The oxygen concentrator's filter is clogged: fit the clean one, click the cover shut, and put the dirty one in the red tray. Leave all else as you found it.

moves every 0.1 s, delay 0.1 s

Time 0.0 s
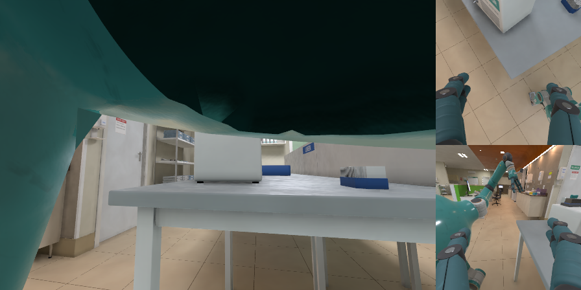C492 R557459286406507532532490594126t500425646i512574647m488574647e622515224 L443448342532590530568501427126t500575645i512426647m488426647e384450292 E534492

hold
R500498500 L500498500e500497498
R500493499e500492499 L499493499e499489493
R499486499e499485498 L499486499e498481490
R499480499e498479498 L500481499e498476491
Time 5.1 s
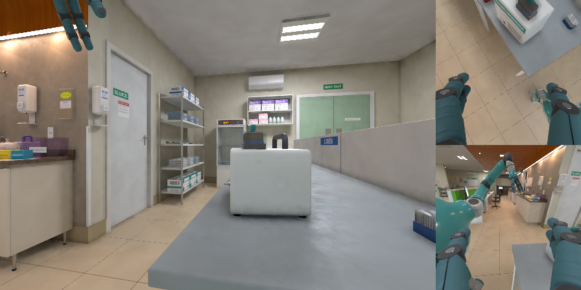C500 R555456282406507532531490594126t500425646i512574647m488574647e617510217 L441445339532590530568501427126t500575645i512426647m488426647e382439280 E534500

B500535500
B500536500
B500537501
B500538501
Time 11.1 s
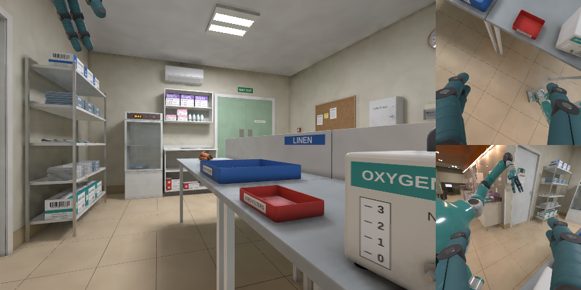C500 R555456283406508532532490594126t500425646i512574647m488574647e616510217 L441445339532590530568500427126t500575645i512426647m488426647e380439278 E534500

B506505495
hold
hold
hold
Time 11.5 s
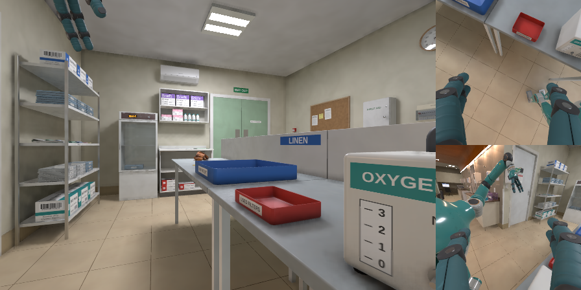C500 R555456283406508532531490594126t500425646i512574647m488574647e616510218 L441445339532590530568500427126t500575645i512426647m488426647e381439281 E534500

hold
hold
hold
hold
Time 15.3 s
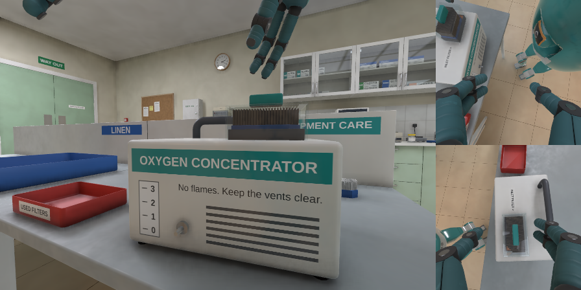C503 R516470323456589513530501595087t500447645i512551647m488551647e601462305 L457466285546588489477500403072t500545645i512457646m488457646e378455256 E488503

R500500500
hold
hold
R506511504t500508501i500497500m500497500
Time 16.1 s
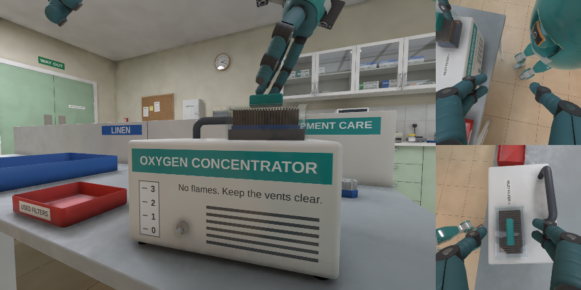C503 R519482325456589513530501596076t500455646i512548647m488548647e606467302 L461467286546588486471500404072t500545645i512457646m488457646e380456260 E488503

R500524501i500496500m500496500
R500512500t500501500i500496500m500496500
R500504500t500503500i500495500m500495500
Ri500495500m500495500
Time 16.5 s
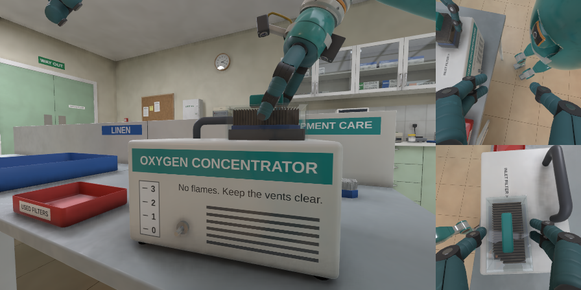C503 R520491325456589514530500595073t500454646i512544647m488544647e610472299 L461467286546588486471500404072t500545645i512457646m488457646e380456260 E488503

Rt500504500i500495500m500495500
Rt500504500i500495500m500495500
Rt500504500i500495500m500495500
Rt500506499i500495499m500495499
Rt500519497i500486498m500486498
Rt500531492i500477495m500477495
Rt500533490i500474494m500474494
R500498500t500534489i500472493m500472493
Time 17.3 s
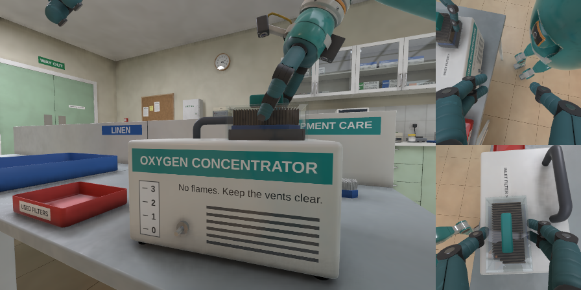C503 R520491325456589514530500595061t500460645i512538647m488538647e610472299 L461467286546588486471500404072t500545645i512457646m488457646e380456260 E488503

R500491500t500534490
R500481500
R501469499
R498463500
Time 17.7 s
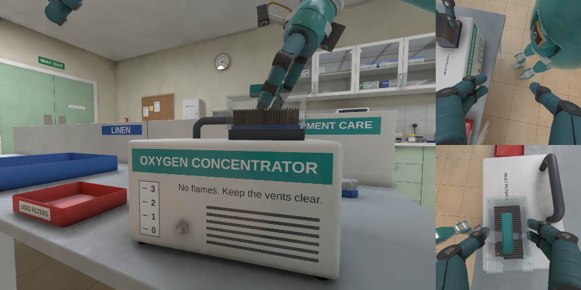C503 R520486325456589514530500595060t500461645i512538647m488538647e609470300 L461467286546588486471500404072t500545645i512457646m488457646e380456260 E488503

R485466504
R471475509
R460487513
R454496515
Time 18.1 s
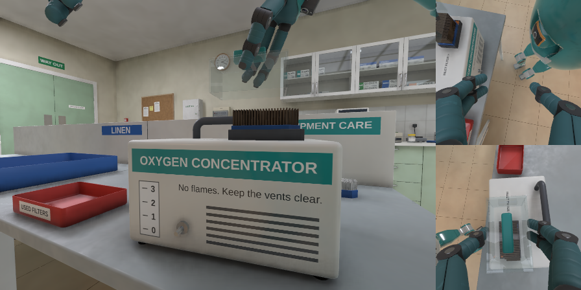C503 R511473328456589514530500595060t500461645i512538647m488538647e599464307 L461467286546588486471500404072t500545645i512457646m488457646e380456260 E488503

R452501515500500500500
R453505515
R461517513
R470530510
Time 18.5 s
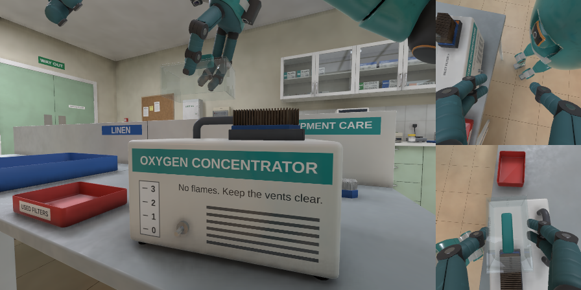C503 R493473334457589513530500595060t500461645i512538647m488538647e579463315 L461467286546588486471500404072t500545645i512457646m488457646e380456260 E488503

R484535505
R495533502
R500524500
R501515500
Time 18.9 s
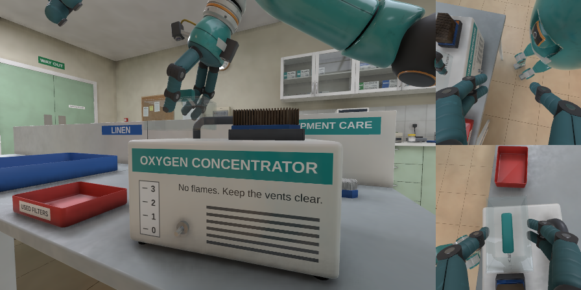C503 R484489337457589514530500595060t500461645i512538647m488538647e574470316 L461467286546588486471500404072t500545645i512457646m488457646e380456260 E488503

R501507500
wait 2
R500500500t500526494i500478496m500478496
Rt500509499i500492499m500492499
Rt500499500i500501500m500501500
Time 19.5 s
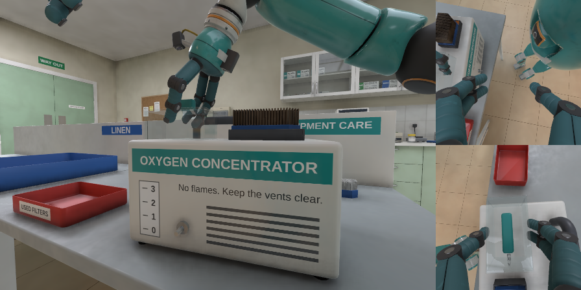C503 R485491337456589514530500595062t500459645i512538647m488538647e576473316 L461467286546588486471500404072t500545645i512457646m488457646e380456260 E488503

Rt500498500i500502500m500502500
Rt500498500i500503500m500503500
Rt500497500i500504500m500504500
Rt500492500i500509500m500508500
Rt500494500i500507500
hold
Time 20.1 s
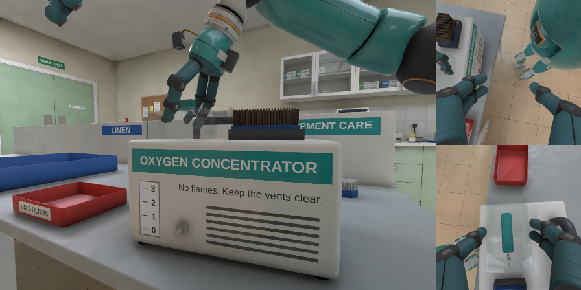C503 R485491337456589514530500595076t500453645i512545647m488545647e576473316 L461467286546588486471500404072t500545645i512457646m488457646e380456260 E488503

hold
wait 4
R500499500
R500498500
R500495500
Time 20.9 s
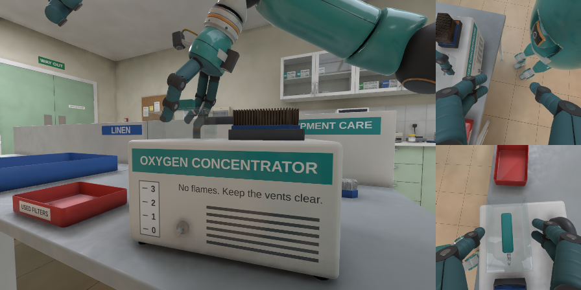C503 R485491337456589514530500595080t500451645i512548647m488548647e576472316 L461467286546588486471500404072t500545645i512457646m488457646e380456260 E488503

R500486500
R501476500
R505465502
R510456505 L502500501
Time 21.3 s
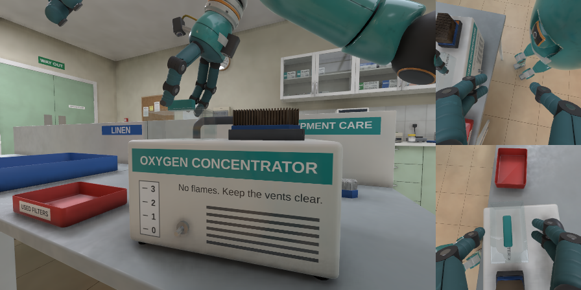C503 R485483337456589514530500595080t500451645i512548647m488548647e574469316 L461467286546588486471500404072t500545645i512457646m488457646e380456260 E488503

R518454509500501500500 L510501507
R526459513 L521502515e515496518
R532462517500501500500 L533503523
R535466518500501500500e517474491 L541504529
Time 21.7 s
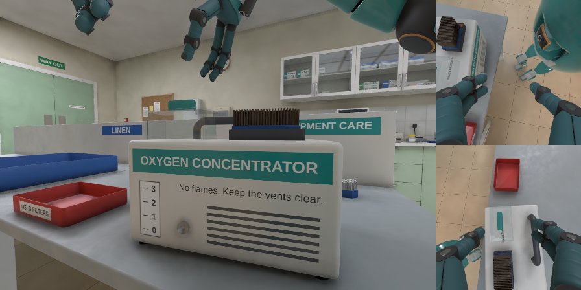C503 R494464342457589514531500595080t500451645i512548647m488548647e575459315 L467468291546588486471500404072t500545645i512457646m488457646e384455264 E488503

R537470520500502500500 L544505532
R540475521e517482490 L545505531
R542484522500502500500e519486490 L545506532
R544490524e522489488 L545504532
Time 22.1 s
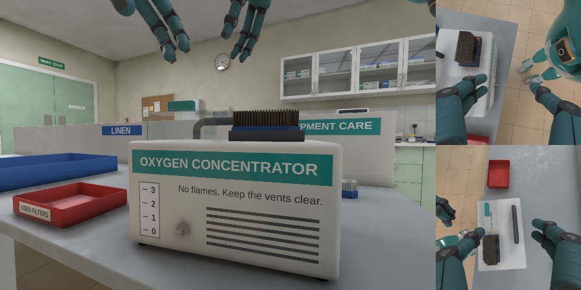C503 R511452351457589515533500594080t500451645i512548647m488548647e582450311 L486470304545588485470499405072t500545645i512457646m488457646e400455278 E488503

R545499524501502500500e523496489 L546504531501500500500
R545509524500502500500 L546505531
R543518523500502500500 L544506531
R541524522500502500500 L540508529
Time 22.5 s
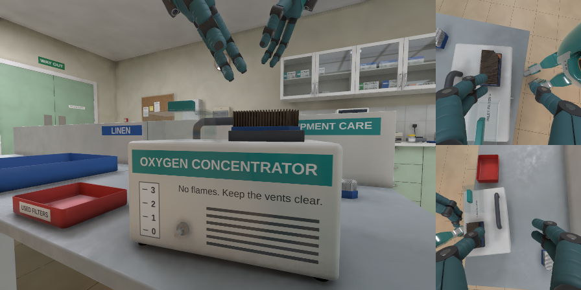C503 R531454361457589516536500593080t500451645i512548647m488548647e591448307 L506472318545588485470500405072t500545645i512457646m488457646e421453288 E488503

R538528521500502500500 L530511521
R535531520501502500500 L518512513
R533534519501502500500 L507508506
R532536517 L501503502
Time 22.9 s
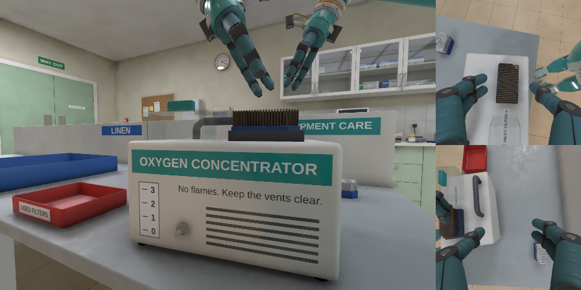C503 R548467370458589518539500592080t500451645i512548647m488548647e599455304 L518477326545588486470500405072t500545645i512457646m488457646e437453291 E488503

R532537517500502500500
R532538518e511512495
R531538517500502500500
R531537517
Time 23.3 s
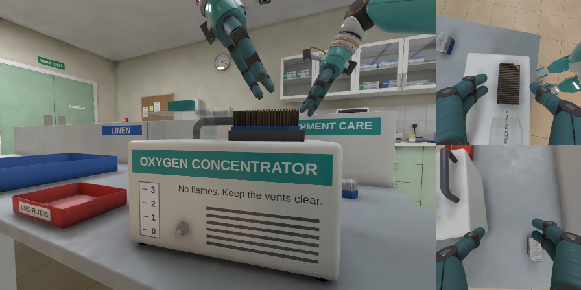C503 R562483378458589518540500592080t500451645i512548647m488548647e605461302 L518477326545588486470500404072t500545645i512457646m488457646e437454291 E488503

R531537517500501500500
R531538517500501500500
R532538517501502500500
R531538518
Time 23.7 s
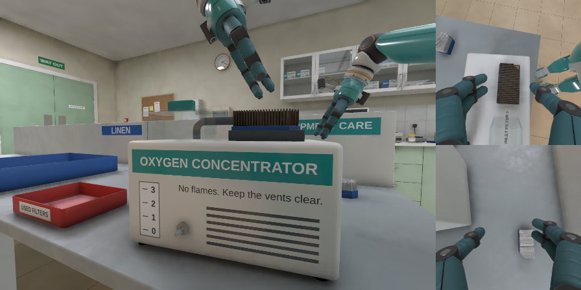C503 R576500385458589519542501591080t500451645i512548647m488548647e606467302 L518477326545588486470500404072t500545645i512457646m488457646e437454291 E488503

R529538517500502499500
R525536515
R518530510
R510522505500501500500
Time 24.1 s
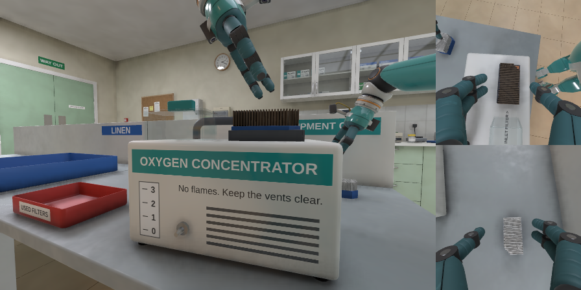C503 R588516392459589519544501590080t500451645i512548647m488548647e599472307 L518477326545588486470500404072t500545645i512457646m488457646e437454291 E488503

R505512502
R502504501
hold
hold
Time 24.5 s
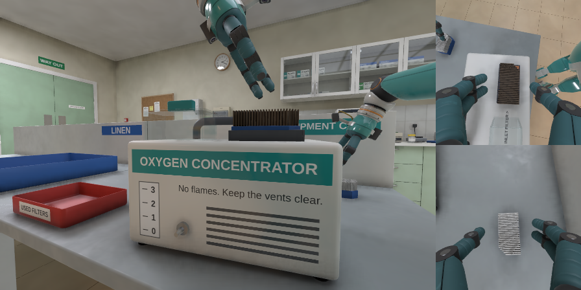C503 R590520392459589520544501590080t500451645i512548647m488548647e595473309 L518477326545588486470500404072t500545645i512457646m488457646e437454291 E488503

R502508499t500506500i500496500m500496500 L503509498t500495500i500504500m500504500
R505518497i500495500m500495500 L506518496499501500500i500505500m500505500
R505525498500501500500i500495500m500495500 L505525497t500495500i500505500m500505500
R503526499t500504500i500495500m500495500 L502527499t500495500i500505500m500505500
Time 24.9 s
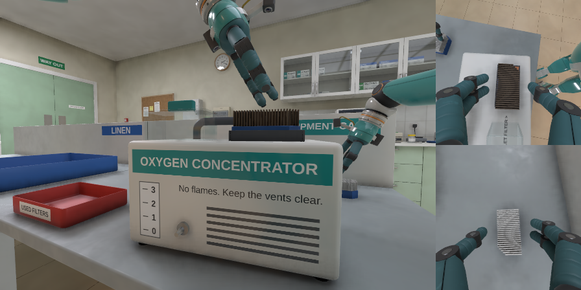C503 R592525392459589520544500590072t500456645i512544647m488544647e597476308 L519482325545588485470500405064t500541645i512460646m488460646e437456291 E488503

R500522499t500504500i500495500m500495500 L500522500t500495500i500505500m500505500
R500514500t500504500i500495500m500495500 L500515500t500495500i500505500m500505500
R500507500t500505500i500495500m500495500 L500507500t500495500i500505500m500505500
Rt500505500i500495500m500495500 Lt500495500i500505500m500505500
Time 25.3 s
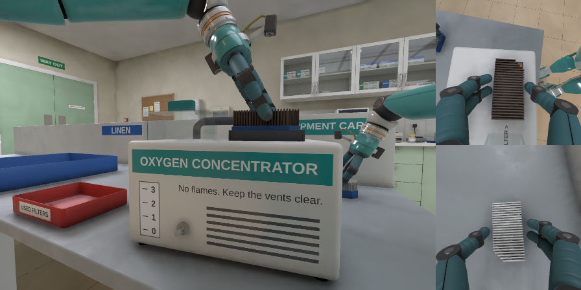C503 R592533392459589520545500589063t500460645i512539647m488540647e598480307 L520490325545588485470500405055t500536645i512465646m488465646e435462292 E488503

Rt500505500i500495500m500495500 L500500500t500495500i500505500m500505500
Rt500505500i500495500m500495500 Lt500496500i500505500m500505500
Rt500505500i500495500m500495500 Lt500499500i500501500m500501500
Rt500505500i500495500m500495500 Lt500494499i500504499m500504499
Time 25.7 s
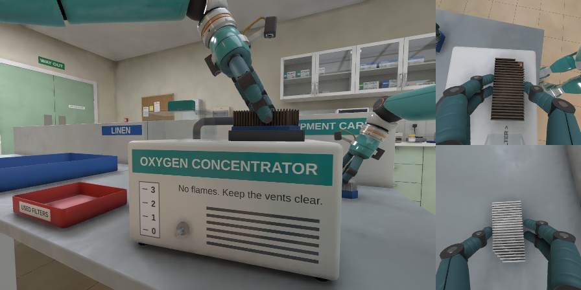C503 R592534391459589520545500589052t500465645i512534647m488534647e598481307 L520491325545588485469500405046t500532645i512469647m488469647e435462292 E488503

Rt500505500i500495500m500495500 Lt500489497i500507498m500507498
Rt500502500i500498500m500498500 Lt500486497i500510498m500510498
Rt500507499i500495499m500495499
Rt500512497i500491498m500491498 Lt500487497i500510498m500510498
Rt500514496i500490497m500490497 Lt500487497
Rt500515496i500489497m500489497
R500498500 L500498500
R499488499i500489498m500489498 L500489500
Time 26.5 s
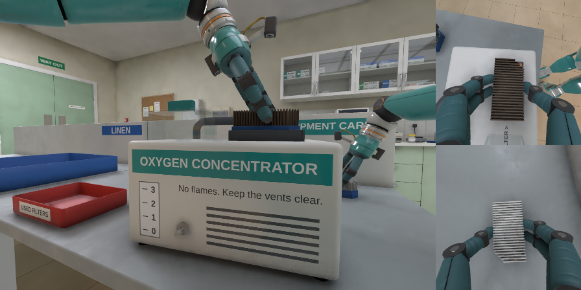C503 R592534391459589520545500589044t500469645i512530646m488530646e598481307 L520491325545588485469500405044t500531645i512470646m488470646e435462292 E488503

R496476498 L498477500500499500500
R488466494500499500500 L491467503500495500500
R479460489 L480462507500489500500
R473459485500498500500e521486486 L468465511500482500500
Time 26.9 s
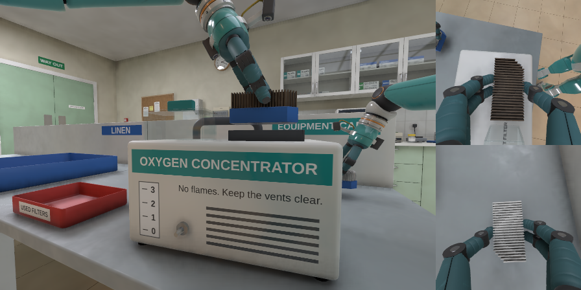C503 R589525390459589520544500590044t500469645i512530647m488531646e602478305 L518482325546588487473500404044t500531645i512470646m488470646e435457291 E488503

R469459483e517483488 L458472514500478501500e465482490
R468459483500498500500 L452480516500475501500e460487487
R468460484e503490498 L450486516500473500500e460490485
R469461484499498500500e499488500 L450494517500472500500
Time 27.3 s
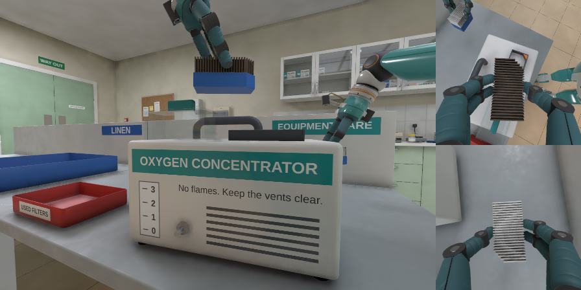C503 R576507384459589520542500591044t500469645i512530647m488531646e609471300 L501469332547588502504500400044t500531645i512470646m488470646e421450287 E488503

R469461484499498500500e497485501 L450500518500473500500
R469459484500498501500e495484503 L450505517500473501500
R469462483500498501500e493486505 L451512517500473501500
R468461482500498500500e491486505 L452516517500473500500
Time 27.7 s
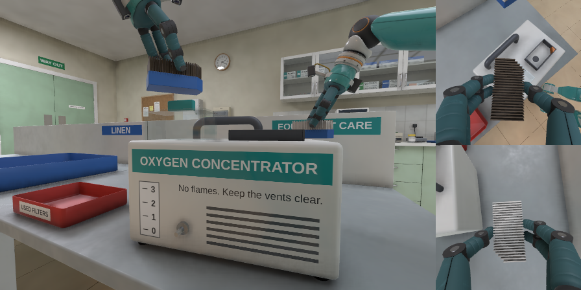C503 R564491377459589518541500591044t500469645i512530647m488530646e608465300 L482468339544588519540500408044t500531645i512470646m488470646e405448280 E488503

R467463480499497500500e489486506 L453521516500474500500
R466466477 L454523516501475500500
R466471474500498500500 L456526515500476501500
R466476469500497500500 L458527515500476501500
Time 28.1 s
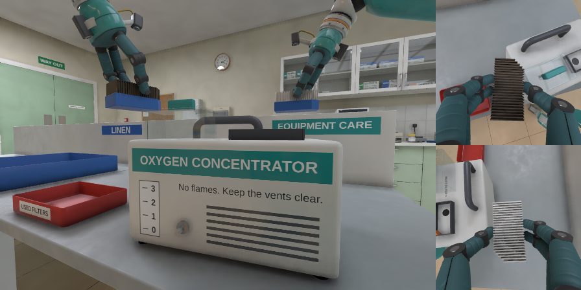C503 R548473368458589517538501593044t500469645i512530647m488530646e604459302 L458477348531588536576500435044t500531645i512470646m488470646e394451273 E488503

R466484465500497500500 L459530515500477500500
R468495462500498500500 L459531515500477500500
R471505459499498500500 L459531515500477501500
R475516458499497501500 L460531515501477501500
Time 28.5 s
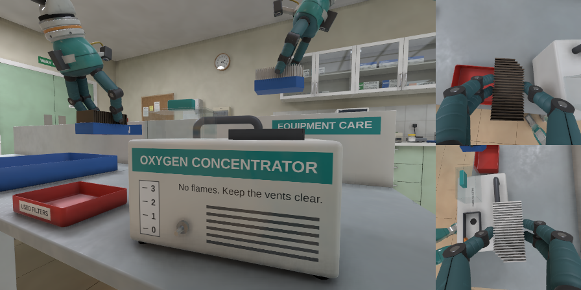C503 R533466353458589516534500594044t500469645i512530647m488530646e603457303 L439490355517588545594499466044t500531645i512470646m488470646e388456269 E488503

R480523459e514505492 L459531514501477500500
R484529462499498500500 L460530514500478500500
R488531467 L463528514500480501500
R493528479 L471523511500484501500
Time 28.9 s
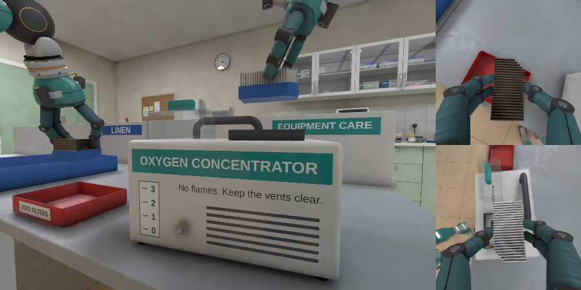C503 R523475335457589514531500595044t500469645i512530647m488530646e608460300 L421503362501588548600499500044t500531645i512470646m488470646e386461268 E488503

R497522490500499500500 L480515508500488500500
R500514497 L490508504500494500500
R500507499
hold
